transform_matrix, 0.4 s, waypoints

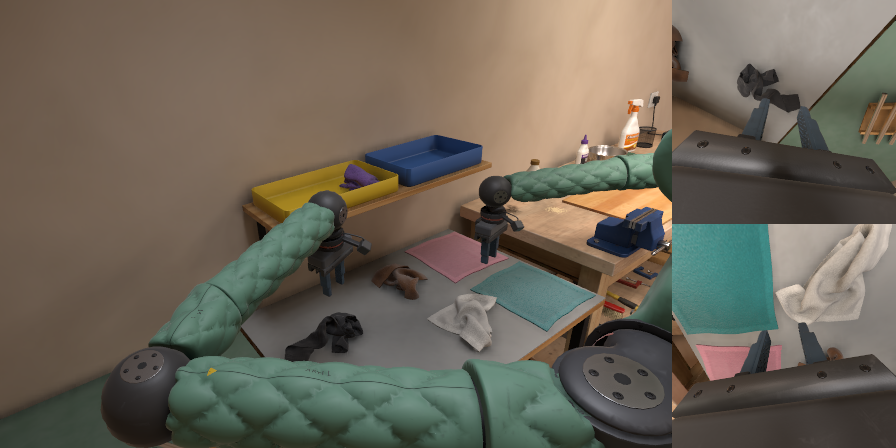R 650 -321 171, 0 0 -100, -17 99 0, 40. L 700 204 271, 11 -8 -99, -30 95 -11, 40. Camera -49 678 856, 75 -50 -43, -57 -82 -6
right matrix: -0.985 -0.172 -0.001 0.650 -0.172 0.985 0.000 -0.321 0.001 0.000 -1.000 0.171; gripper: 0.040
left matrix: -0.948 -0.300 0.109 0.700 -0.309 0.947 -0.083 0.204 -0.079 -0.112 -0.991 0.271; gripper: 0.040

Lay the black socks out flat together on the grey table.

right matrix: -0.985 -0.172 -0.001 0.650 -0.172 0.985 -0.001 -0.321 0.001 -0.001 -1.000 0.171
left matrix: -0.924 -0.382 0.014 0.705 -0.382 0.924 0.001 0.230 -0.014 -0.005 -1.000 0.122
